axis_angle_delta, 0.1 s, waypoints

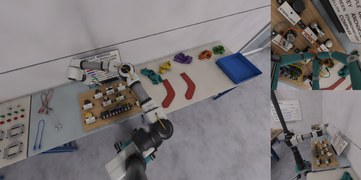R 628 -77 243, 3 -40 -91, 7 -91 41, 7, tips 0 -12 199, 9 4 199, -7 3 199. Base. Camera 35 -42 1100, 38 -27 -89, -59 -81 0

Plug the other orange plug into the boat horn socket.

position: 1.0 -4.6 -4.6; rotation: -0.96 -0.07 0.27 7.5; gripper: 0.0; thumb: 0.0 0.0 0.0; index: -0.7 -0.1 -0.2; middle: 0.7 -0.1 -0.2
base: 0.0 0.0 0.0
